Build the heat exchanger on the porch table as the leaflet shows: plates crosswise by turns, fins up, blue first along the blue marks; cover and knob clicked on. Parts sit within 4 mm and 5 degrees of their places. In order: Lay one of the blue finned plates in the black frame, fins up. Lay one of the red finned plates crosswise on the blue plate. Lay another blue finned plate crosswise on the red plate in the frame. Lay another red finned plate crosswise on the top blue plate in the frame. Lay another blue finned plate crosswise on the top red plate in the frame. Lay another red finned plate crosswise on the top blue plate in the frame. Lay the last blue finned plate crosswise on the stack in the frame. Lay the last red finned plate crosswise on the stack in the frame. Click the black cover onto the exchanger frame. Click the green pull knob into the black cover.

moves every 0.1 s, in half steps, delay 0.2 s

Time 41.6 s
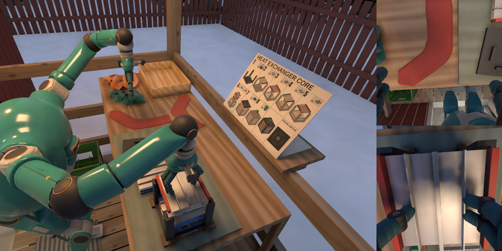C538 R502650364500600500407500463061t500460645i512538647m488538646e442612325 L434634498500600501526501403126t500575645i512426647m488426647e380598544

R500516500
R498516501
R500518500
R500530500
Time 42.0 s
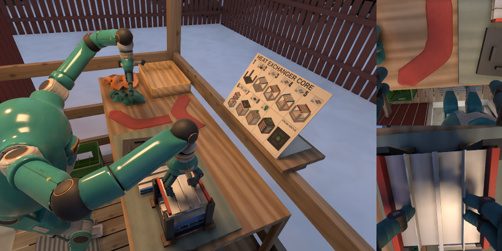C538 R502654364500600500407500463061t500460645i512538647m488538646e442614324 L435634498500600501526501403126t500575645i512426647m488426647e380598544

R500544500
R500556500
R500558500
R500546500
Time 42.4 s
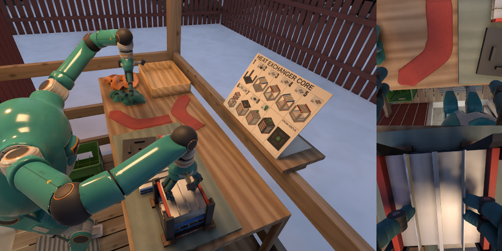C538 R502661364500600500407500463061t500460645i512538647m488538646e442617322 L434634498500600501526501403126t500575645i512426647m488426647e380598544

R500530500
R500518500
R501510498
R500506500
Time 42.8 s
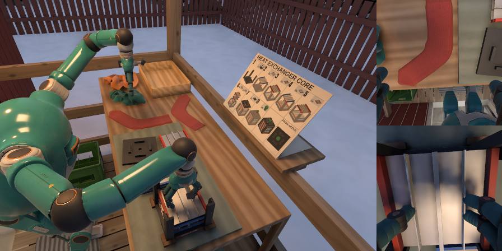C538 R502670364500600500407500463061t500460645i512538647m488538646e442619321 L434634498500600501526501403126t500575645i512426647m488426647e380598544

R500504500
R500502500
hold
hold
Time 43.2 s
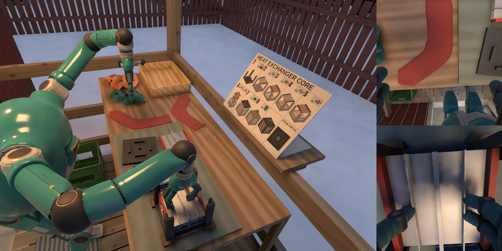C538 R502672364500600500407500463061t500460645i512538647m488538646e442620321 L434634498500600501526501403126t500575645i512426647m488426647e380598544

R500502500500498500500t500519497i500485498m500485498
Rt500501500i500499500m500499500
R500490500500504500500t500499500i500501500m500501500
R500476500500510500500t500498500i500502500m500503500
R500450500501522498500t500497500i500503500m500503500
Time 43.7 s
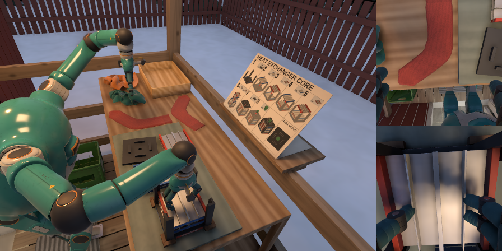C538 R502672364500600500407500463064t500458645i512539647m488540647e442620321 L434634498500600501526501403126t500575645i512426647m488426647e380598544

R498428501500532500500t500493500i500508500m500507500e495470509
R494418507500538500500i500508500m500507500
R489420516500538500500
R479430529500538500500
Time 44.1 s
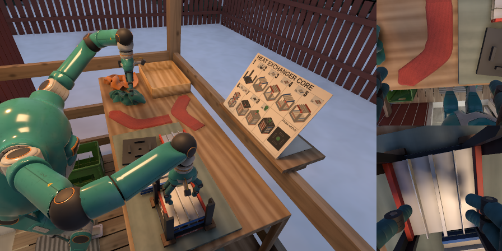C538 R502660364500600500402500480075t500453645i512545647m488545647e441614323 L434634498500600501526501403126t500575645i512426647m488426647e380598544

R470442539500538500500
R464464546499540502500
R462484549499540502500
R462496551500538500500
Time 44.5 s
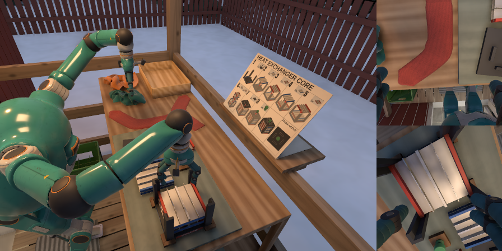C538 R497646370501600500400501509080t500451645i512548647m488548647e441610326 L434634498500600501526501403126t500575645i512426647m488426647e380598544

R460498551502538501500
R460500551502538501500
R460502551500538500500
R460512551500540500500e502488513
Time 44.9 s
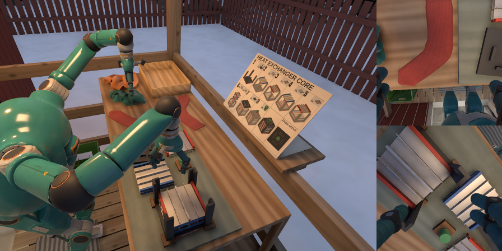C538 R488645381500600500407500537080t500451645i512548647m488548647e442608327 L434634498500600501526501403126t500575645i512426647m488426647e380598544

R462526551502540501500e503492511
R462550549502538501500e507502511
R462570549502538501500
R463582547501540502500
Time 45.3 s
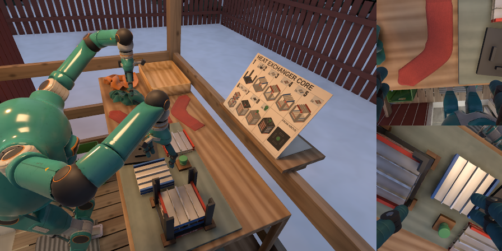C538 R480649392501600500422501562080t500451645i512548647m488548647e443607330 L434634498500600501526501403126t500575645i512426647m488426647e380598544

R466582544499540502500
R474580532500538500500
R484576520502538501500
R491560508502532501500
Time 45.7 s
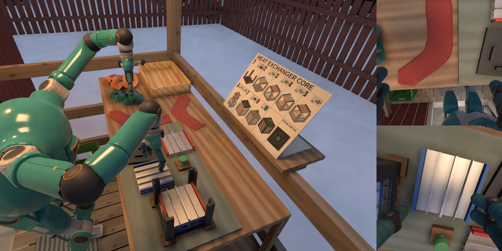C538 R472666402500600499443501582080t500451645i512548647m488548647e446611333 L434634498500600501526501403126t500575645i512426647m488426647e380598544

R498538501500524500500
R500516500500514500500
hold
hold
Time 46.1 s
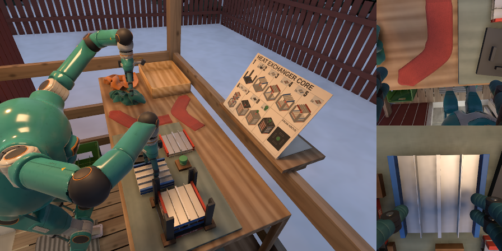C538 R471677404500600499462500592080t500451645i512548647m488548647e448614333 L435634498500600501526501403126t500575645i512426647m488426647e380598544

R501520498t500506500i500496500m500496500
R502536499501502498500m500495500e502510499
R500532500i500496500m500495500e502504501
R500514500t500503500i500495500m500495500
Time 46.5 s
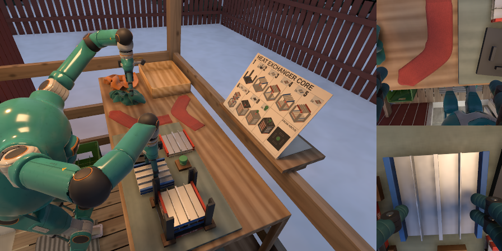C538 R471680403500600500463500593076t500454645i512547647m488546647e448615333 L434634498500600501526501403126t500575645i512426647m488426647e380598544

R500504500t500504500i500495500m500495500
Rt500504500i500495500m500495500
Rt500501500i500495500m500499500
Ri500499500
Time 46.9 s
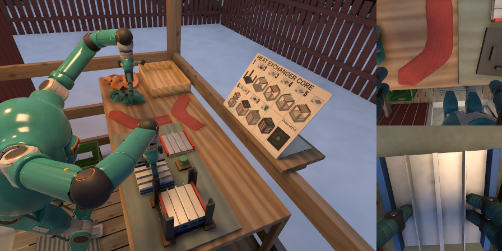C538 R471683403500600500463500593066t500458645i512541647m488541647e448615333 L434634498500600501526501403126t500575645i512426647m488426647e380598544

Rt500514498i500490499m500490499
R500498500t500528494i500480497m500479497
R500488500t500537489i500472494m500472494
R500472500m500472494
R500448500t500536489i500470493m500470493
R500428500
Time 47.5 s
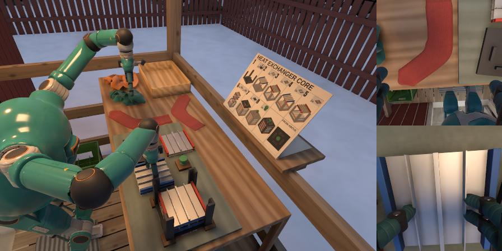C538 R471681404500600500463500593062t500461645i512540647m488540647e448614333 L435634498500600501526501403126t500575645i512426647m488426647e380598544

R500418500
R501416498
R507416492
R516418482499500502500
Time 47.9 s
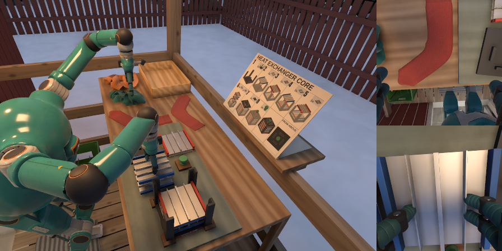C538 R471666403501600500463500593061t500461645i512540647m488540647e446609333 L434634498500600501526501403126t500575645i512426647m488426647e380598544

R530426463
R541438445e482482484
R548462435
R552482432
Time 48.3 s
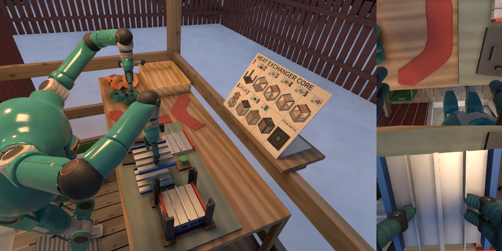C538 R475650398500600500463500593061t500461645i512540647m488540647e443605332 L434634498500600501526501403126t500575645i512426647m488426647e380598544

R554494430
R554498430
R553500432
R553502432
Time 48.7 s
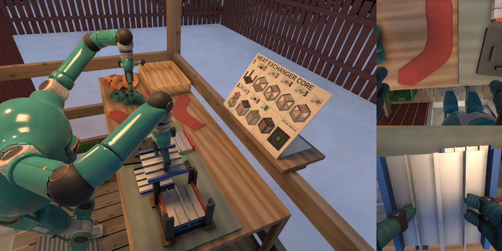C538 R487646383499600500463500593061t500461645i512540647m488540647e441607327 L435634498500600501526501403126t500575645i512426647m488426647e380598544

R550506436
R545512440
R534516456
R523516473
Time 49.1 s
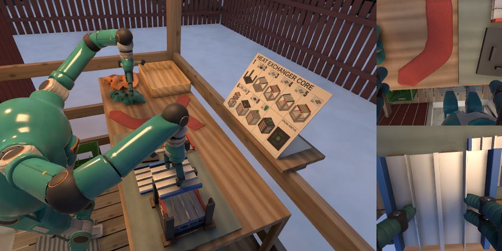C538 R498647369499600500463500593061t500461645i512540647m488540647e441609325 L435634498500600501526501403126t500575645i512426647m488426647e380598544

R510510486
hold
R500500500
hold
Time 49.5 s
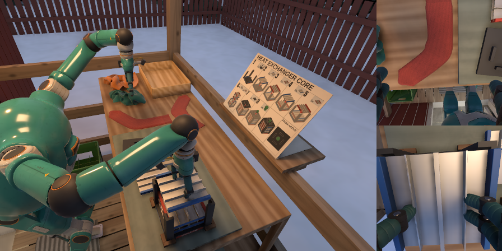C538 R502650363500600500463500593061t500461645i512540647m488540647e441610325 L434634498500600501526501403126t500575645i512426647m488426647e380598544

hold
R499508502
R499516502
R500518500
R500516500
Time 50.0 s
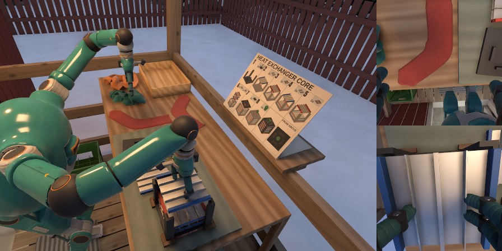C538 R502651364500600500463500593061t500461645i512540647m488540647e441611325 L434634498500600501526501403126t500575645i512426647m488426647e380598544

R500516500
R500518500
R500530500
R500544500e497510491
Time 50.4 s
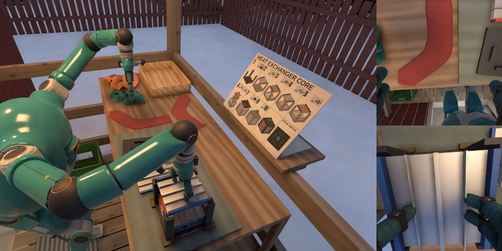C538 R502655364500600500463500593061t500461645i512540647m488540647e441612324 L434634498500600501526501403126t500575645i512426647m488426647e380598544

R500548500e495508490
R500540500
R500530500
R500520500
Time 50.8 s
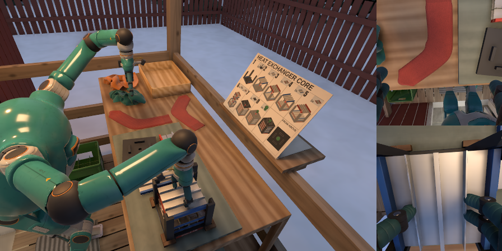C538 R502664364500600500463500593061t500461645i512540647m488540647e441614322 L435634498500600501526501403126t500575645i512426647m488426647e380598544

R500514500
R500510500
hold
hold
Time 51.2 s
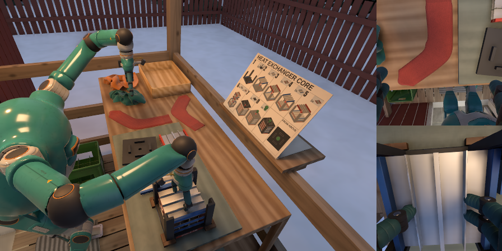C538 R502668364500600500463500593061t500461645i512540647m488540646e441615322 L434634498500600501526501403126t500575645i512426647m488426647e380598544

Rt500527493i500477496m500477496
R500498500t500510499i500492499m500492499
R500490500t500499500i500501500m500501500
R499478502501498498500t500498500i500502500m500502500
R499462512501490498500t500497500i500503500m500503500
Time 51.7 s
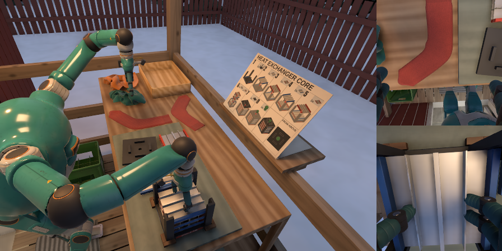C538 R502668364500600500463500593064t500460645i512541647m488541647e441615322 L435634498500600501526501403126t500575645i512426647m488426647e380598544

R497448524500480500500t500497500i500504500m500504500
R496442549499470502500t500492500i500507500m500506500
R494442569500464500500m500505500
R493446581500462500500
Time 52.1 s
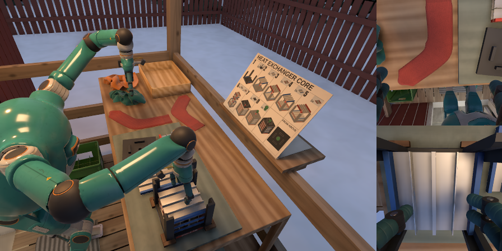C538 R501658369500600500451500587073t500455645i512545647m488545647e442612325 L434634498500600501526501403126t500575645i512426647m488426647e380598544

R491456585500462500500
R491474587500462500500
R491488587500462500500e519486556
R491498587500460500500
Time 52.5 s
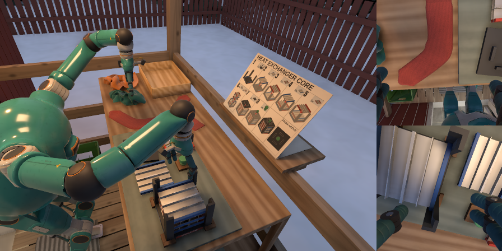C538 R500649387500600500429500570081t500451645i512548647m488548647e447609337 L434634498500600501526501403126t500575645i512426647m488426647e380598544

R491500587500462500500
R491502587500462500500
R491500585500462500500
R491506585500462500500
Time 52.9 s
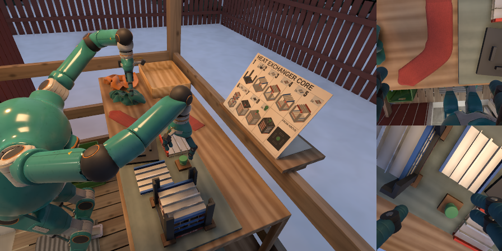C538 R498648408500600500410500543081t500451645i512548647m488548647e452608350 L435634498500600501526501403126t500575645i512426647m488426647e380598544

R491516585501462498500
R491534587501460498500
R491548587500460500500
R493558586500462500500
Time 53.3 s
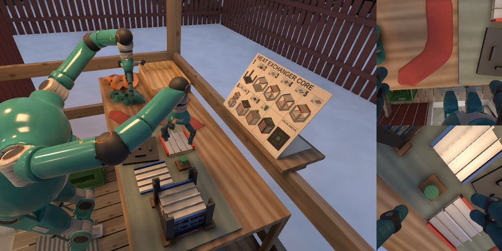C538 R496652424500600500402500519081t500451645i512548647m488548647e454610364 L434634498500600501526501403126t500575645i512426647m488426647e380598544

R493560586500462500500
R491560587502462501500
R491560585502462499500
R493560573501462498500
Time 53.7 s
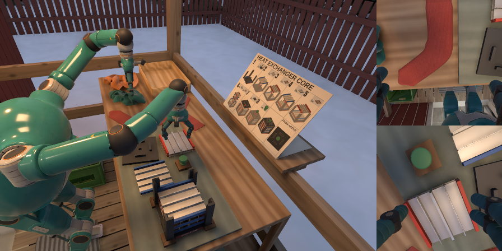C538 R494664443499600500400499490081t500451645i512548647m488548647e456616380 L434634498500600501526501403126t500575645i512426647m488426647e380598544

R494556557501464498500
R497542532500474500500
R498526514500484500500
hold
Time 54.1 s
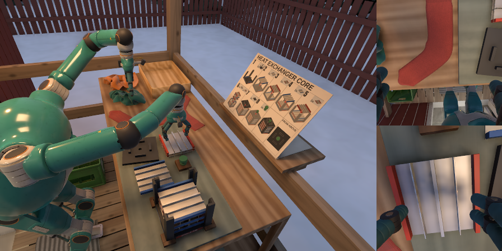C538 R493676456499600500407499465081t500451645i512548647m488548647e455623392 L434634498500600501526501403126t500575645i512426647m488426647e380598544

R500504500
hold
hold
R499518502t500506500i500496500m500496500
R499534502t500507500m500495500
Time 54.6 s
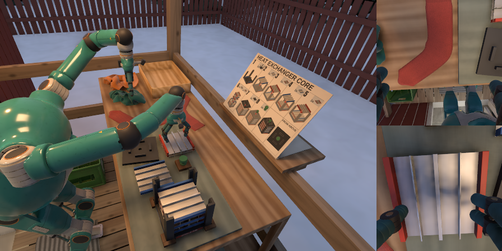C538 R493678456500600500407500463081t500451645i512548647m488548647e455624392 L434634498500600501526501403126t500575645i512426647m488426647e380598544

R500530500i500496500m500495500
R500514500i500496500m500495500
R500504500t500504500i500495500m500495500
Rt500505500i500495500m500495500
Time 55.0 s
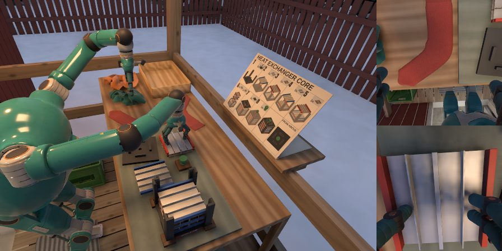C538 R493683456500600500407500463070t500457645i512545647m488543647e456627392 L435634498500600501526501403126t500575645i512426647m488426647e380598544

Rt500499500i500495500m500495500
Ri500495500m500499500
Rt500508500m500495500
Rt500524496i500487498m500486498
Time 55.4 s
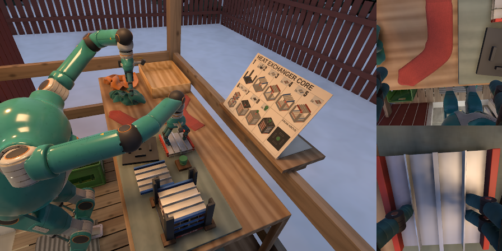C538 R493683456500600500407500463066t500456645i512540647m488540647e456627391 L434634498500600501526501403126t500575645i512426647m488426647e380598544

R501492498t500536491i500477495m500476495
R500480492t500537489i500473494m500472494
R504460474t500537488i500471493m500470493
R505448449
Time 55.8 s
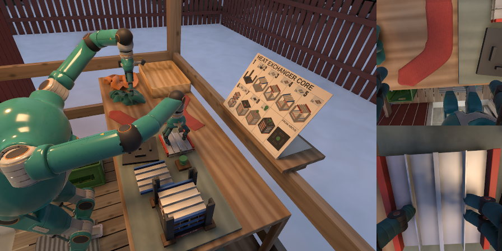C538 R493681455500600500407500463062t500461645i512539647m488539647e456626391 L435634498500600501526501403126t500575645i512426647m488426647e380598544

R507440427
R509438415e503460420 Le500502500
R510438411
R508440409
